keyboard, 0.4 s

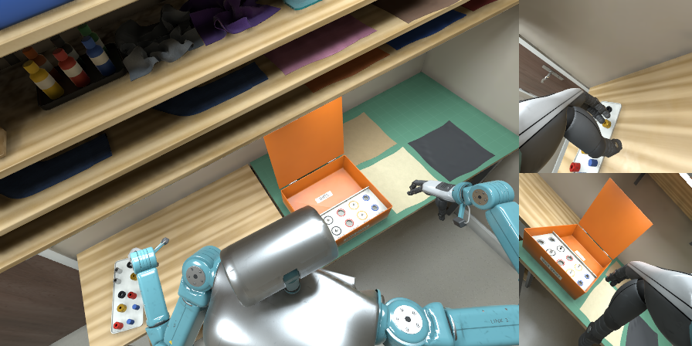R 396 915 427, 0 100 0, -55 0 83, 96, tips 15 -12 123, 21 106 124, 4 106 125. L -585 1024 318, 0 100 0, 92 0 -38, 43, tips 15 -18 124, 21 -76 125, 4 -76 125. Base. Camera 1178, -13 83 55, 99 16 0

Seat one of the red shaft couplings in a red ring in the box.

L> a2 s5 q1
